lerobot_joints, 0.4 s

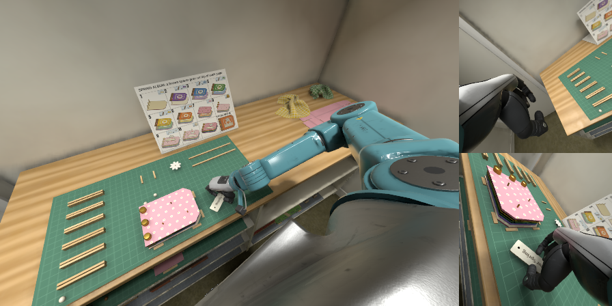R joints 64 62 -102 128 16 -49 67, 374 -196 14, 0 0 -100, 90 44 0, 15, tips 17 26 107, 17 67 108, 6 43 67. L joints 52 106 -14 122 101 -79 27, 362 417 406, 0 0 -100, -100 0 0, 13, tips 17 -27 107, 17 -67 108, 6 -44 74. Torso joints 336. Base. Head -37 47. Camera 122 -48 571, 54 -41 -73, -60 -80 0
{"right_j1.pos": 64.1, "right_j2.pos": 62.1, "right_j3.pos": -101.6, "right_j4.pos": 127.6, "right_j5.pos": 15.5, "right_j6.pos": -49.4, "right_j7.pos": 67.3, "right_grip.pos": 15, "right_thumb_x.pos": 17.1, "right_thumb_y.pos": 25.8, "right_thumb_z.pos": 106.6, "right_index_x.pos": 17.2, "right_index_y.pos": 67.3, "right_index_z.pos": 107.9, "right_middle_x.pos": 6.2, "right_middle_y.pos": 43.5, "right_middle_z.pos": 66.9, "left_j1.pos": 52.2, "left_j2.pos": 105.6, "left_j3.pos": -13.7, "left_j4.pos": 121.5, "left_j5.pos": 101.2, "left_j6.pos": -78.6, "left_j7.pos": 27.4, "left_grip.pos": 14, "left_thumb_x.pos": 17.1, "left_thumb_y.pos": -26.9, "left_thumb_z.pos": 106.9, "left_index_x.pos": 17.3, "left_index_y.pos": -66.8, "left_index_z.pos": 108.0, "left_middle_x.pos": 6.3, "left_middle_y.pos": -43.5, "left_middle_z.pos": 74.0, "t1.pos": 335.8, "forward.pos": 0.0, "left.pos": 0.0, "turn_left.pos": 0.0, "pan.pos": -36.9, "tilt.pos": 47.1}

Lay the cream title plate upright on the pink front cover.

{"right_j1.pos": 78.0, "right_j2.pos": 64.6, "right_j3.pos": -105.8, "right_j4.pos": 131.3, "right_j5.pos": 33.7, "right_j6.pos": -43.1, "right_j7.pos": 47.8, "right_grip.pos": 0, "right_thumb_x.pos": 18.1, "right_thumb_y.pos": 35.8, "right_thumb_z.pos": 103.6, "right_index_x.pos": 19.2, "right_index_y.pos": 57.3, "right_index_z.pos": 103.9, "right_middle_x.pos": 6.2, "right_middle_y.pos": 43.5, "right_middle_z.pos": 63.9, "left_j1.pos": 52.0, "left_j2.pos": 105.5, "left_j3.pos": -13.5, "left_j4.pos": 121.4, "left_j5.pos": 101.2, "left_j6.pos": -78.7, "left_j7.pos": 27.4, "left_grip.pos": 14, "left_thumb_x.pos": 17.0, "left_thumb_y.pos": -27.0, "left_thumb_z.pos": 106.9, "left_index_x.pos": 18.2, "left_index_y.pos": -66.5, "left_index_z.pos": 108.0, "left_middle_x.pos": 6.3, "left_middle_y.pos": -43.6, "left_middle_z.pos": 74.2, "t1.pos": 335.4, "forward.pos": 0.0, "left.pos": 0.1, "turn_left.pos": 0.0, "pan.pos": -36.9, "tilt.pos": 47.1}
